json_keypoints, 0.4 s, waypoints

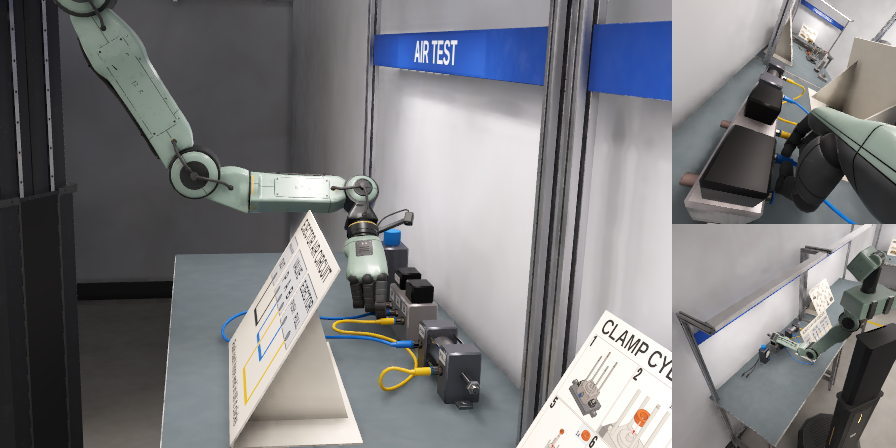R 638 164 40, 14 3 -99, 31 -95 1, 0, tips 19 44 127, 25 67 131, 8 54 76, -13 51 67. Base. Camera 1143 -1322 565, -37 91 -21, 92 38 3
{"arm": {"points": [621.1, 159.6, 159.2, 635.3, 173.2, 40.4, 641.5, 154.1, 40.6], "thumb": [18.8, 44.3, 127.5], "index": [25.2, 67.5, 130.9], "middle": [8.3, 54.5, 75.9], "ring": [-13.4, 51.4, 66.9]}, "base": [0.0, 0.0, 0.000]}

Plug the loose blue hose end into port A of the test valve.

{"arm": {"points": [620.2, 159.8, 159.0, 634.4, 172.7, 40.2, 640.8, 153.7, 40.6], "thumb": [25.5, 65.9, 114.9], "index": [29.0, 45.0, 116.0], "middle": [8.3, 54.6, 75.9], "ring": [-13.4, 51.4, 66.8]}, "base": [-0.1, 0.0, 0.000]}
